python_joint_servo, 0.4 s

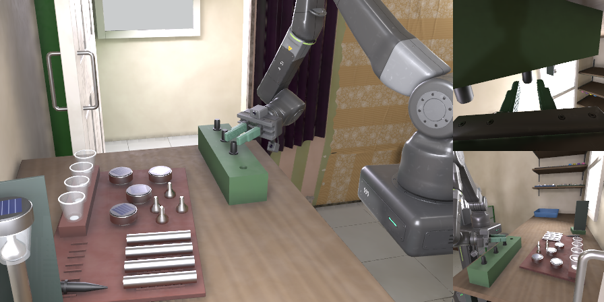R joints 58 61 89 80 88 -151, 449 -234 110, 76 64 -11, -65 76 0, 28. Torso joints 455. Camera 629 818 527, -14 -91 -39, -99 14 1
arm.servo_j([1.016, 1.071, 1.550, 1.388, 1.544, -2.629])
arm.gripper.move(0.028)
torso.move(0.455)

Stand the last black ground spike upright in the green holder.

arm.servo_j([0.889, 0.918, 1.614, 1.430, 1.422, -2.459])
